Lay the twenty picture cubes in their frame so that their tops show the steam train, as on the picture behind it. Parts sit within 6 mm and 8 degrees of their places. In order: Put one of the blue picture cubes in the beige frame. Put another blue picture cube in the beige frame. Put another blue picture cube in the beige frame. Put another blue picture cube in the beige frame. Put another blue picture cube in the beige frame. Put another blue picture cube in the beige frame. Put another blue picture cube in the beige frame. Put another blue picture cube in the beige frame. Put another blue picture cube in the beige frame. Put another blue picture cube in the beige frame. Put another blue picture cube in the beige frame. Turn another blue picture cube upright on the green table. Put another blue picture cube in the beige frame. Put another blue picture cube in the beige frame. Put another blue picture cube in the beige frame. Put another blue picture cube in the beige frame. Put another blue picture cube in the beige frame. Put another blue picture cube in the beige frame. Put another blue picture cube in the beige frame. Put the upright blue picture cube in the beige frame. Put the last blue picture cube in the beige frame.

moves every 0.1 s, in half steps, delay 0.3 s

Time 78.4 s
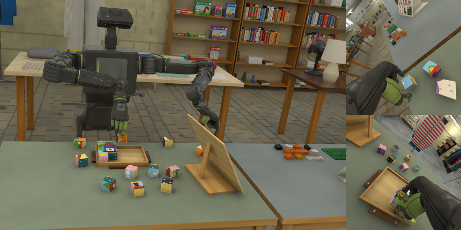C519 R462662638499600500522500402022t515520624i515571625m507543569r490541561l479540555e381601648 L568666677499600500402499480034t515487625i515419626m506457574r490460566l479461559e558600746

L498498502500500500500
hold
hold
L498496500
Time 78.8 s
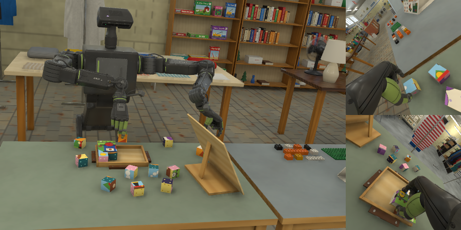C519 R462662638500600500522500402022t515520624i515571625m507543569r490541561l479540555e381601648 L570667679500600500403500477034t515487625i515419626m506457574r490460566l479461559e558600746

hold
hold
L496494500
hold
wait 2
